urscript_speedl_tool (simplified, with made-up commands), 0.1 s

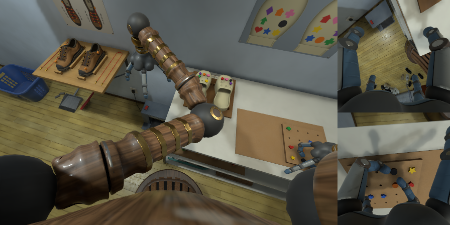R 732 824 163, 0 100 0, -42 0 91, 31, tips 0 -25 163, 145 0 158, 0 25 163, -144 0 159. L -110 599 538, 0 100 0, 100 0 -4, 195, tips 0 110 179, 110 0 179, 0 -110 179, -110 0 179. Base. Camera 857, 0 87 49, 100 0 0

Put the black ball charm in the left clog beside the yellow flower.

right: speedl(in_tool([-0.001, 0.004, 0.043, 0.00, 0.00, 0.00]), a=5)
right: rq_move(215)
right: set_thumb([0.000, 0.000, 0.000])
right: set_index([0.000, 0.000, 0.000])
right: set_middle([0.000, 0.000, 0.000])
right: set_ring([0.000, 0.000, 0.000])
left: speedl(in_tool([0.000, 0.000, 0.000, 0.00, 0.00, 0.00]), a=5)
left: rq_move(0)
left: set_thumb([0.000, 0.000, 0.000])
left: set_index([0.000, 0.000, 0.000])
left: set_middle([0.000, 0.000, 0.000])
left: set_ring([0.000, 0.000, 0.000])
set_base([0.000, 0.000, 0.00])
